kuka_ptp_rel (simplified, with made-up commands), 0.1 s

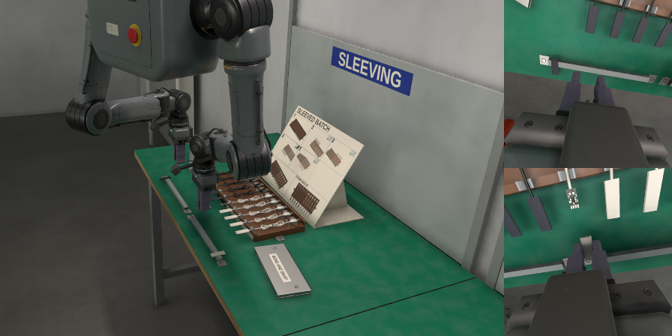R joints 6 3 -63 80 -35 -78 117, 211 79 41, 0 0 -100, -35 -94 0, 15. L joints -26 -6 13 115 -13 -89 -21, 273 288 116, 0 0 -100, -34 -94 0, 23. Torso joints 638. Base. Camera -681 -1003 809, 65 64 -41, 71 -70 4

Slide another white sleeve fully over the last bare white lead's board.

R: PTP_REL {A1 0.39, A2 -0.22, A3 1.00, A4 -0.65, A5 -0.36, A6 0.25, A7 -0.69}
R: GRIP(0.2)
L: PTP_REL {A1 0.05, A2 0.00, A3 0.04, A4 -0.01, A5 -0.01, A6 -0.02, A7 -0.03}
